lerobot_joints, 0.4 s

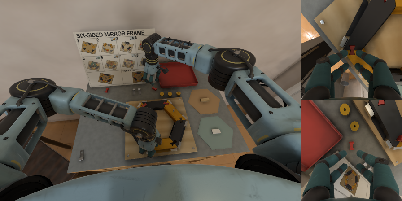R joints 84 8 -98 53 90 -79 -96, 576 -53 77, 0 0 -100, -78 62 0, 22, tips 19 -19 131, 19 19 131, -19 19 131, -19 -19 131. L joints 74 18 -103 126 -108 78 81, 221 -17 54, -12 -8 -99, 87 -49 -6, 17, tips 19 17 131, 19 -17 131, -19 -15 131, -19 15 131. Torso joints 751. Base. Head -5 58. Camera 123 -6 587, 53 -5 -85, -9 -100 0
{"right_j1.pos": 83.8, "right_j2.pos": 7.6, "right_j3.pos": -98.1, "right_j4.pos": 52.6, "right_j5.pos": 90.4, "right_j6.pos": -79.2, "right_j7.pos": -96.3, "right_grip.pos": 20, "right_thumb_x.pos": 18.6, "right_thumb_y.pos": -19.1, "right_thumb_z.pos": 131.3, "right_index_x.pos": 18.6, "right_index_y.pos": 18.9, "right_index_z.pos": 131.2, "right_middle_x.pos": -18.6, "right_middle_y.pos": 18.9, "right_middle_z.pos": 130.9, "right_ring_x.pos": -18.6, "right_ring_y.pos": -18.8, "right_ring_z.pos": 131.4, "left_j1.pos": 74.3, "left_j2.pos": 17.6, "left_j3.pos": -102.9, "left_j4.pos": 126.0, "left_j5.pos": -108.2, "left_j6.pos": 78.2, "left_j7.pos": 81.3, "left_grip.pos": 16, "left_thumb_x.pos": 18.5, "left_thumb_y.pos": 16.9, "left_thumb_z.pos": 131.1, "left_index_x.pos": 18.6, "left_index_y.pos": -16.7, "left_index_z.pos": 131.3, "left_middle_x.pos": -18.6, "left_middle_y.pos": -15.2, "left_middle_z.pos": 130.9, "left_ring_x.pos": -18.6, "left_ring_y.pos": 15.3, "left_ring_z.pos": 131.3, "t1.pos": 751.2, "forward.pos": 0.0, "left.pos": 0.0, "turn_left.pos": 0.0, "pan.pos": -5.1, "tilt.pos": 58.0}

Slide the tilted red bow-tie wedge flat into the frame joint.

{"right_j1.pos": 83.8, "right_j2.pos": 7.6, "right_j3.pos": -98.2, "right_j4.pos": 52.6, "right_j5.pos": 90.4, "right_j6.pos": -79.2, "right_j7.pos": -96.2, "right_grip.pos": 20, "right_thumb_x.pos": 18.6, "right_thumb_y.pos": -19.2, "right_thumb_z.pos": 131.6, "right_index_x.pos": 18.6, "right_index_y.pos": 19.5, "right_index_z.pos": 131.6, "right_middle_x.pos": -18.6, "right_middle_y.pos": 19.0, "right_middle_z.pos": 130.8, "right_ring_x.pos": -18.6, "right_ring_y.pos": -18.8, "right_ring_z.pos": 131.3, "left_j1.pos": 78.9, "left_j2.pos": 28.5, "left_j3.pos": -99.4, "left_j4.pos": 133.3, "left_j5.pos": -103.2, "left_j6.pos": 80.8, "left_j7.pos": 76.5, "left_grip.pos": 19, "left_thumb_x.pos": 18.5, "left_thumb_y.pos": 18.9, "left_thumb_z.pos": 131.1, "left_index_x.pos": 18.6, "left_index_y.pos": -18.7, "left_index_z.pos": 131.3, "left_middle_x.pos": -18.6, "left_middle_y.pos": -19.2, "left_middle_z.pos": 130.9, "left_ring_x.pos": -18.6, "left_ring_y.pos": 19.3, "left_ring_z.pos": 131.3, "t1.pos": 751.2, "forward.pos": 0.1, "left.pos": 0.0, "turn_left.pos": 0.0, "pan.pos": -5.0, "tilt.pos": 58.0}
